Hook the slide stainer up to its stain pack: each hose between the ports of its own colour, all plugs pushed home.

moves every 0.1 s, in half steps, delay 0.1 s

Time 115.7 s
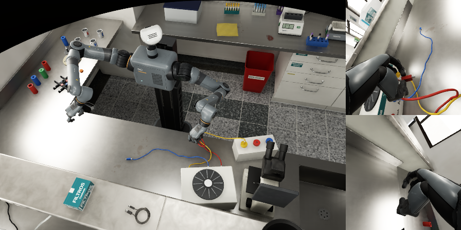C554 R331805473478595520420494440015t517524608i526568609m506544575r487540567e334746563 L520830437510598482586501551002t516468608i525444609m506455563r486457557e565822529

L603470489477522498500t504483491i499516489
L606470488475520497500t504486493i499514491
L607472491472518498500t503490496i499510494m500499499r500499499
L607474491472518498500t503492496i499508495
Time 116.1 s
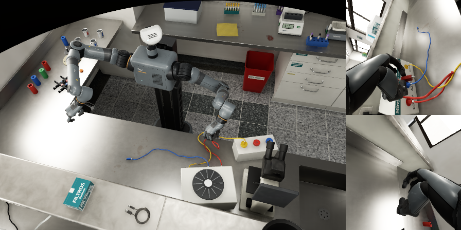C554 R331805473478595520420494440015t517524608i526568609m506544575r487540567e334746563 L543823434507592462593508536002t516468608i525444610m506455563r486457557e565824534

L607476491471516500500
L607478491469514501500
L607482491465512500500
L607486491465510500500m500501501r500501501
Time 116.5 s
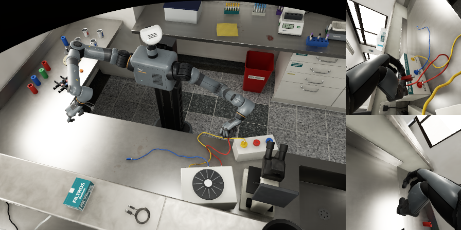C554 R331805473478595520420494440015t517524608i526568609m506544575r487540567e334746563 L566818432500581442596516522003t516468608i525444609m506454563r486456556e564825533

L604490492464506501500
L602494493462504501500
L596500495462502501500
L592508495461500500500t503490496i499509495
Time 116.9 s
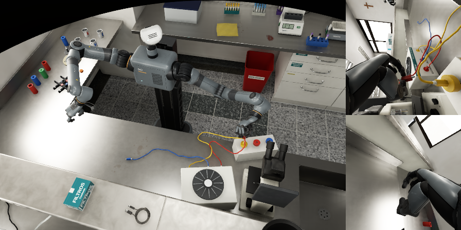C554 R331805473478595520420494440015t517524608i526568609m506544575r487540567e334746563 L588815430496562422597522512002t516469608i525444609m506455563r486457557e563825529

L588518495461498500500t503489495i499510493
L580532497465496500500t503487494i499512492
L566550499470494499500t504485493i499513491
L548560502476494500500t504483492i499515490
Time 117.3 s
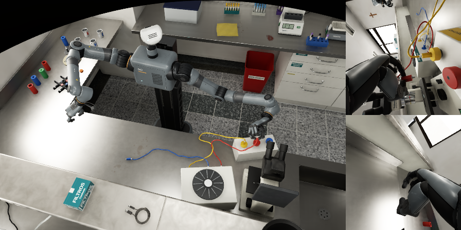C554 R331805473478595520420494440015t517524608i526568609m506544575r487540567e334746563 L607822429497536407596526507002t515468608i525444609m506455563r486457557e563823522

L523556504485496500500i499516489
L507540503i499515490
L499520502t504488494i499511493m500499499r500499499
Lt504492496i499507495
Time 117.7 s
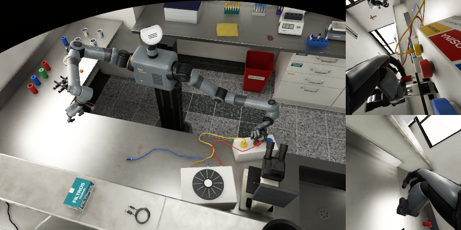C554 R331805473478595520420494440015t517524608i526568609m506544575r487540567e334746563 L611830429498529404596526506002t515468608i525444609m506455563r486457557e562824520

hold
hold
hold
L499506522497498503500
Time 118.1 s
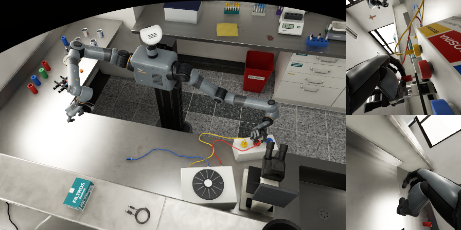C554 R331805473478595520420494440015t517524608i526568609m506544575r487540567e334746563 L610830429498530405596526506003t516468608i525444609m506454563r486456556e562824521

L498512539491498505500
L499516537491500505500t503491496i499509495m500501501r500501501
L499516522t503492497i499508496
L499514508
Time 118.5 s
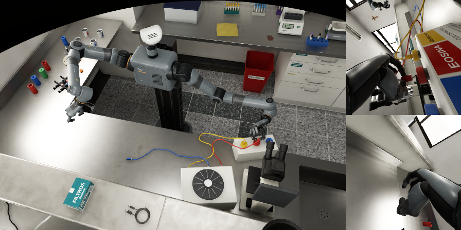C554 R331805474478595520420494440015t517524608i526568609m506544575r487540567e334746563 L610833436498525403595529506003t516468608i525444609m506455563r486457556e560828524

L500510500
L501506498
L500506500
L500510500501500503500t503490496i499509495
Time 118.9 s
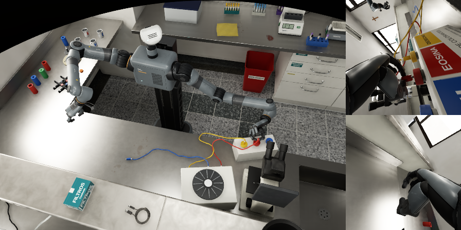C554 R331805473478595520420494440015t517524608i526568609m506544575r487540567e334746563 L610835436498525403596529506002t516468608i525444609m506455563r486457557e560829525

L502512501t504488495i499511494
L502514501505500502500t505487494i499512493
L503516503510500502500t505485493i499514491
L503518503t506484492i499515490
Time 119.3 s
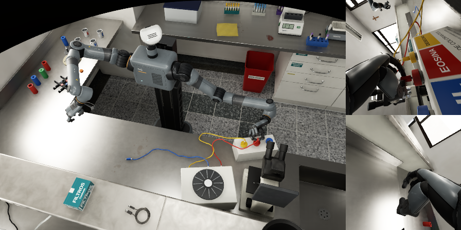C554 R330805473478595520420494440015t517524608i526568609m506544575r487540567e334746563 L610836436498528404595530506002t514468608i525444609m506455563r486457557e560828525

L503520503t506483491i499516489
hold
L503516499504500502500
hold
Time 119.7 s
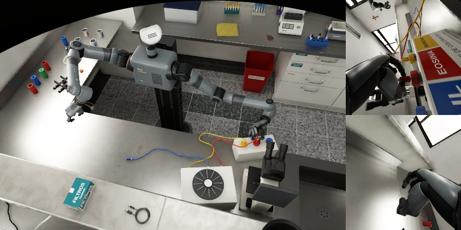C554 R330805474478595520420494440015t517524608i526568609m506544575r487540567e334746563 L610837437497528404595530506001t513467607i525444609m506455563r486457557e560828525

hold
hold
L504518500500498504500t509483491i499517488
L506522501498498505500t510482490i499518487
L506526501
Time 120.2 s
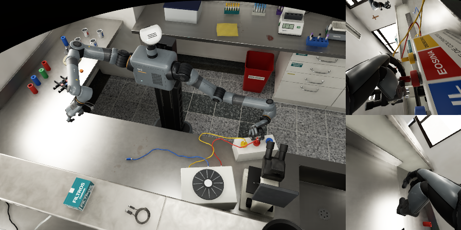C554 R330805474478595520420494440015t517524608i526568609m506544575r487540567e334746563 L610837436497528404595531507001t512467607i525444609m506455563r486457557e560828525

L504526500
L504522500504500502500
hold
hold
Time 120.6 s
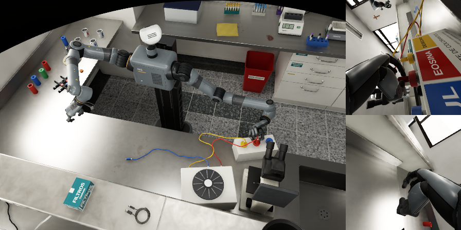C554 R330805474478595520420494440015t517524608i526568609m506544575r487540567e334746563 L610838437497527404595532506001t513467607i525444609m506455563r486457557e560828524

L503516499t508486493i499514491
L502510501502500501500t503495498i500505497
L502506501500500500500t500501500i500499500
L502502501
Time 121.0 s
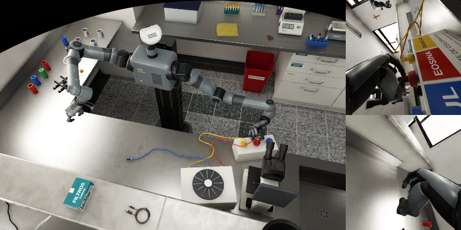C554 R330805474478595520420494440015t517524608i526568609m506544575r487540567e334746563 L610838437497528404595532507001t513467607i525443609m506455563r486457557e560829525

L500500500
Lt500502500i500499500
Lt500505500i500495500
R499500502 Lt502508501i501489499m500501505r500501505
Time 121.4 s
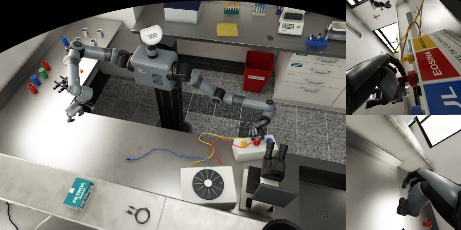C554 R331805473478595520420494440015t517524608i526568609m506544575r487540567e334746563 L610838437497528404595532507003t513468607i525442610m506455563r486457557e559829525

Lt503505501i501490499m500500506
Lt504502500i501495499m500500506r500501505
L498500499i500501500m500500506r500501505
L499498497i500502500m500500505r500501505
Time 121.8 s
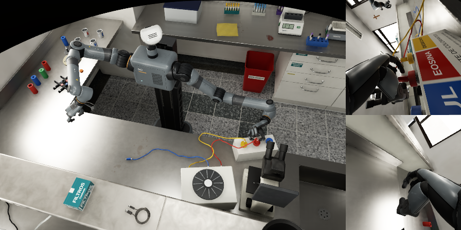C554 R331805473478595520420494440015t517524608i526568609m506544575r487540567e334746563 L610838437497527404595532507014t515474608i526432609m506456569r487459561e559829525

L501488498503500508500m500500504
R501500498 L502476496506500516500
L501472492507500519500
R500500500 L501474492507500519500m500500501
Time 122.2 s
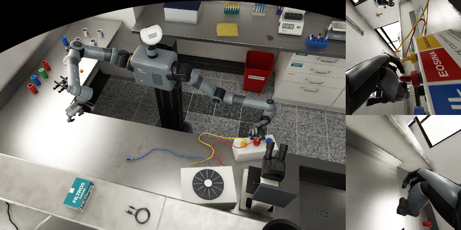C554 R331805473478595520420494440015t517524608i526568609m506544575r487540567e334746563 L610836436496529404593537507013t517474607i526433609m506456574r487460566e560828524

L500484496506500511500
hold
hold
hold
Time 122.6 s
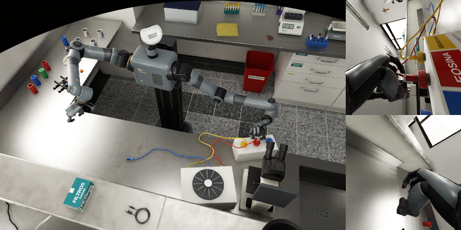C554 R331805473478595520420494440015t517524608i526568609m506544575r487540567e334746563 L610832435493533406589545509012t517474607i526433609m506456575r487460566e561826523

L496500498
L493500497t501498500i500503500
Lt500495500i499505500
L497500501
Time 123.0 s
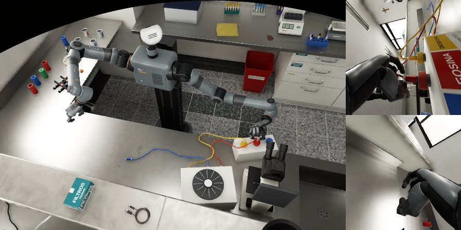C554 R331805473478595520420494440015t517524608i526568609m506544575r487540567e334746563 L609832435493533406589545509011t517473607i526435609m506456575r487460566e560827523

Li500505500
Li499505500
L500500500i499505500
Lt500499500i499505500
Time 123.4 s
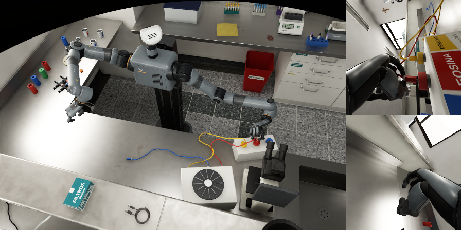C554 R331805473478595520420494440015t517524608i526568609m506544575r487540567e334746563 L609832435493533406589545509004t517469607i525441609m506456575r487460566e560827523

Lt500497500i499505500
Lt501496500i500506499
Lt501495500i500506499
Lt501498500i500506499
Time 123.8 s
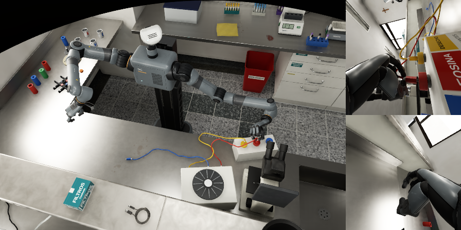C554 R331805473478595520420494440015t517524608i526568609m506544575r487540567e334746563 L609832435493532406589545509000t516467608i525445610m506456575r487460566e560827523

Lt501496498i499505497m500500499
Lt501495498i499506497m500500498r500500499
L506504501i500505496m500500497r500500498
L510504502t502494498i500506497m500500497r500500497
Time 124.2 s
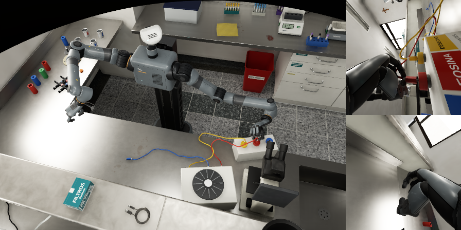C554 R331805473478595520420494440015t517524608i526568609m506544575r487540567e334746563 L609832435493533406589544509000t516467608i524447609m506456574r487459566e560827523

L507508503t502494498m500500497r500500497
L504512502501498503500t502493497i499506496m500500497r500500497
L502518501t502493497i499507496
L504524502504500502500t502492496i499508495
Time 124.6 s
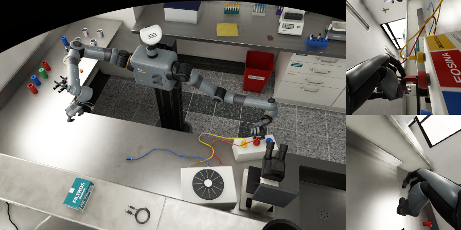C554 R330805474478595520420494440015t517524608i526568609m506544575r487540567e334746563 L610832435493532406589545509000t516465608i525446609m506456570r487459562e561826523

L504528502504500502500i499509495m500500499r500499499
L506530501t503492496i499510495
L506534501504498502500m500500499
L509536500505498502500t503492496i499512494m500500499r500500499
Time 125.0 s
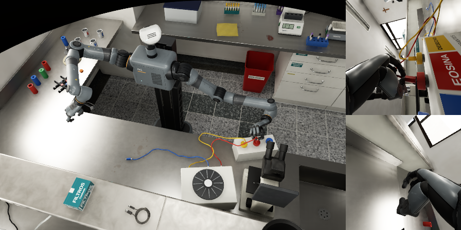C554 R330805474478595520420494440015t517524608i526568609m506544575r487540567e334746563 L610833436493532406589545509000t515463607i525445609m506456569r487459561e561826523

L509536500
Lt503492496i499513493m500500499r500500499
Li499514492m500500499
Lt504491495m500500498r500499499
Li499515491
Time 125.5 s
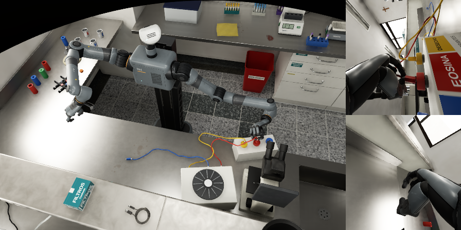C554 R329805474478595520420494440015t517524608i526568609m506544575r487540567e334746563 L609833436494533406589545510000t515462606i525445609m506456567r487459560e561827523

L514536498501500507500t504490495r500500499
L519538497498500510500t504489494i499516490m500500499r500500499
L516540498499500508500
L512536499i499517490r500500499
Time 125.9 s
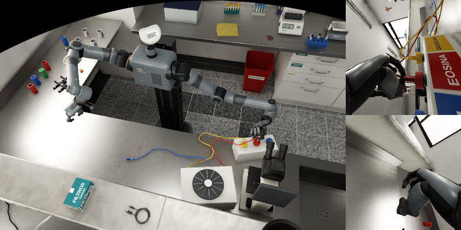C554 R330805474478595520420494440015t517524608i526568609m506544575r487540567e334746563 L611834436492530405587549509000t515461607i525445609m506456566r487458559e561825522

Lt504488493i498518489m500499499
Lr500499499
Lt504487492i498519488m500499498r500499499
hold
R509498495 L506534496
R510498493 L505526498503500499500
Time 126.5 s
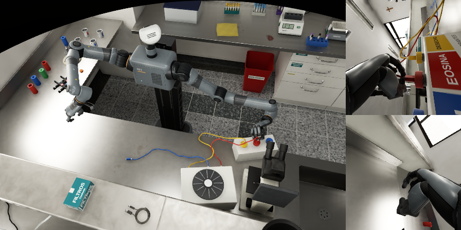C554 R330805474478595520420494440015t517524608i526568609m506544575r487540567e334746563 L611834436492530405586550508000t515461607i525444610m506455564r486457557e562824521

L503518499501500498500
R509498495 L500506496499500497500e497508512
R505498498 L499498497
L499494497498500499500
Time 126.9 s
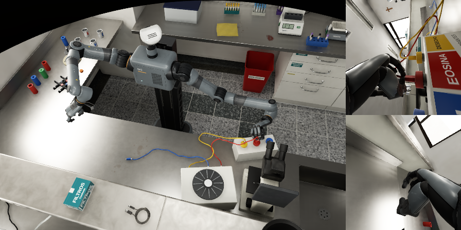C554 R330805474478595520420494440015t517524608i526568609m506544575r487540567e334746563 L611834436492530405587549508000t515461606i525446609m506455563r486457557e561826523

L499490497
hold
hold
hold
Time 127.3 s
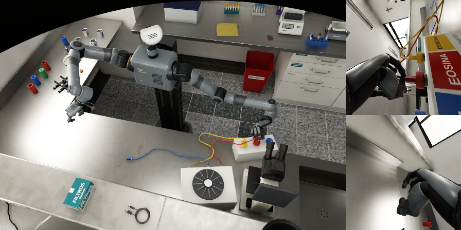C554 R331805473477595520420494440015t517524608i526568609m506544575r487540567e334746563 L611834436492529405587549508000t515462607i524448609m506455563r486457557e561827523

L500496500
L500500500500500500500r500500499
Lt503491495i499509493m500501502r500501501
L500500500t503503499i501495498m500502507r500501505
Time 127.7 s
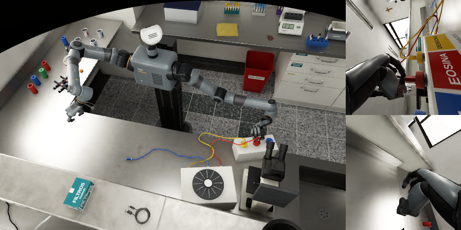C554 R331805473478595520420494440015t517524608i526568609m506544575r487540567e334746563 L611834435492529405587549508000t515462606i524448609m506455563r486457557e561826523

L501500503t502512503i501485500m500500508r500503508
Lt502514502i501484500m500500509r500502507
R500500500 L499500502t501514502i501485501m500500506r500501505
Lt501506500i501494500r500500503
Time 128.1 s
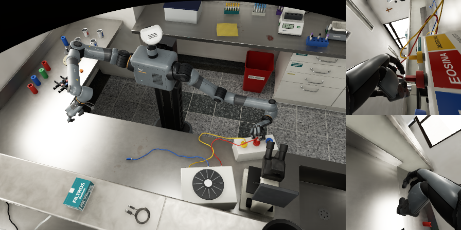C554 R331805473477595520420494440015t517524608i526568609m506544575r487540567e334746563 L611833436492529405587549508012t517474608i526434609m506456573r487460565e561826523

Lt500501499i500499500
L501500503t500498499i500502500
L502490521t500498500
L502480536t500499500
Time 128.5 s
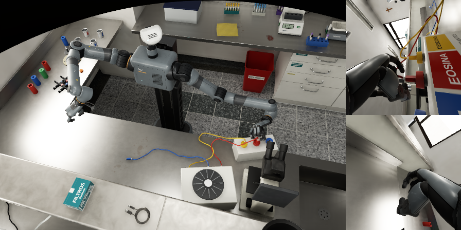C554 R331805473478595520420494440015t517524608i526568609m506544575r487540567e334746563 L611833436492529405587549508016t517476607i526431609m506456575r487460567e561826523

L501466531
L500462515500500500500
L498474504
hold
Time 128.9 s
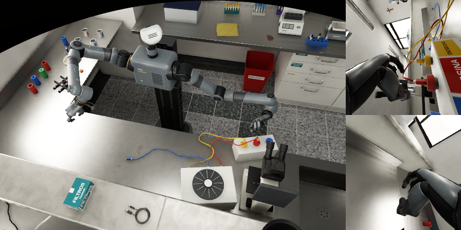C554 R331805474478595520420494440015t517524608i526568609m506544575r487540567e334746563 L611826442492530405587549508015t518476607i526432609m506456575r487460567e561828527

L501500498
R500500500
L502500505
L502500525
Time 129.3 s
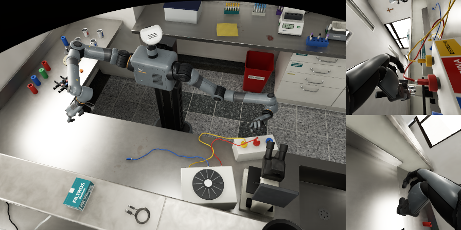C554 R331805473478595520420494440015t517524608i526568609m506544575r487540567e334746563 L611826441492530405587549508015t518476607i526432609m506456575r487460567e561828527

L502498545t500498500i500503500
L500490553t500496500i500505500
L501478557502500501500
L499462565505496498500t500497500i500505500
